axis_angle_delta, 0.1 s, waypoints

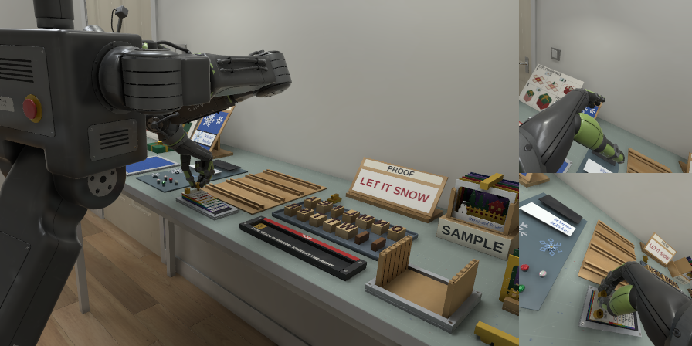R 370 -38 869, 3 0 -100, 89 -46 2, 6, tips 14 37 124, 24 58 125, 6 58 125, -10 43 56, -22 42 51. L 495 152 1175, 51 -69 -51, -86 -43 -26, 96, tips 15 12 123, 21 -106 124, 4 -106 125, -13 -107 122, -28 -104 102. Base. Camera -461 -714 1229, 83 48 -30, 51 -86 4

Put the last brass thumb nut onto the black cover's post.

right position: 0.1 -0.2 -0.2; rotation: -0.41 0.91 -0.07 0.7; gripper: 0.0; thumb: 0.3 1.4 -0.4; index: -0.2 -0.9 -0.3; middle: 0.0 -0.5 -0.2; ring: 0.0 0.0 0.0; little: 0.1 -0.1 0.0
left position: -0.1 0.0 -0.1; rotation: 0.71 -0.71 0.01 0.1
base: 0.1 0.0 0.0
